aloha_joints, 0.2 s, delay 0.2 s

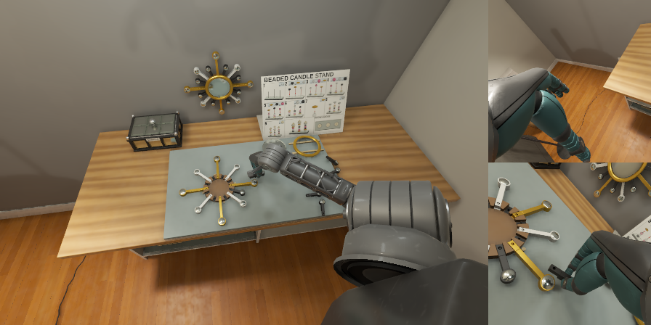R joints -33 28 27 116 15 -70 39, 320 -539 72, -11 3 -99, 70 -71 -10, 0, tips 15 37 125, 16 57 126, 7 45 64, -10 42 57. L joints 77 37 -58 111 53 -100 60, 548 119 442, 0 0 -100, -100 0 0, 96, tips 15 12 123, 21 -106 124, 4 -106 125, -13 -107 122. Torso joints 539. Base. Head -68 54. Camera 188 -68 814, 22 -55 -81, -93 -38 0
[1.339, 0.649, -1.017, 1.945, 0.926, -1.741, 1.043, 1.00, 0.015, 0.012, 0.123, 0.021, -0.106, 0.124, 0.004, -0.106, 0.125, -0.013, -0.107, 0.122, -0.567, 0.484, 0.465, 2.031, 0.257, -1.225, 0.675, 0.00, 0.015, 0.037, 0.125, 0.016, 0.057, 0.126, 0.007, 0.045, 0.064, -0.010, 0.042, 0.057, 0.539, 0.000, 0.000, 0.000, -1.184, 0.940]

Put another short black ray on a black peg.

[1.337, 0.651, -1.017, 1.947, 0.926, -1.740, 1.044, 1.00, 0.015, 0.012, 0.123, 0.021, -0.106, 0.124, 0.004, -0.106, 0.125, -0.013, -0.107, 0.122, -0.300, 0.549, 0.255, 1.858, 0.230, -1.278, 0.657, 0.00, 0.016, 0.044, 0.122, 0.017, 0.050, 0.123, 0.007, 0.045, 0.064, -0.010, 0.041, 0.058, 0.540, 0.000, 0.000, 0.000, -1.184, 0.940]
